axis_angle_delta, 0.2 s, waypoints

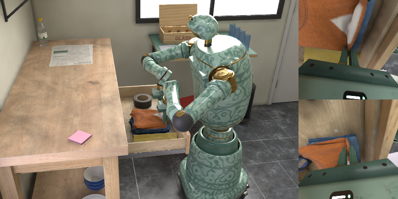R 368 -12 797, 8 9 -99, -100 -5 -8, 8. L 365 116 795, 9 -7 -99, -99 -5 -9, 7. Base. Camera 678 1517 1737, -14 -86 -49, -99 15 1

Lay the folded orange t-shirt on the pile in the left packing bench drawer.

right position: -0.6 0.1 -0.5; rotation: 0.14 -0.82 0.55 0.7; gripper: 0.7
left position: -0.6 0.0 -0.5; rotation: 0.05 0.29 0.96 0.1; gripper: 0.6
base: -0.1 0.0 0.0
